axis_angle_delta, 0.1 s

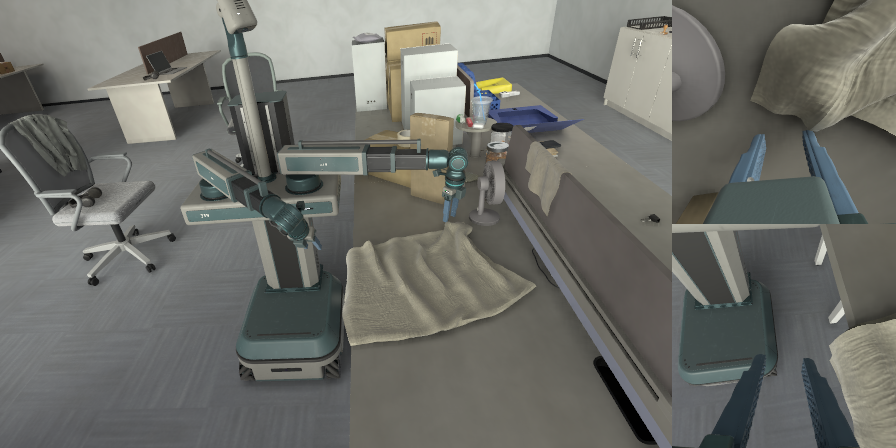R 337 219 73, -56 12 -82, 20 98 0, 37. L 135 712 30, -9 -6 -99, 70 -71 -2, 38. Camera 1442 432 848, -84 -9 -53, -5 99 -10

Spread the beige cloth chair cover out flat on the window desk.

right position: 0.0 0.0 0.0; rotation: 0.14 0.99 0.04 0.1
left position: -0.5 1.1 -0.1; rotation: 0.43 -0.27 0.86 8.5
